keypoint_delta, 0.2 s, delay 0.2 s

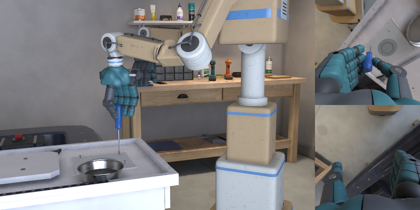R -63 179 2004, 0 100 0, -47 0 -89, 156, tips 0 -96 181, 43 93 184, 14 93 184, -14 93 184, -43 93 184. L -155 236 1335, 3 100 9, -46 9 -88, 19, tips 0 26 179, 43 -19 184, 14 -19 184, -14 -19 184, -43 -19 184. Camera 415, 0 16 99, 100 2 0

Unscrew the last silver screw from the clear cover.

R500500500 L494501502509499517521501457t500479493i500510496m500510497r500510497l500510497
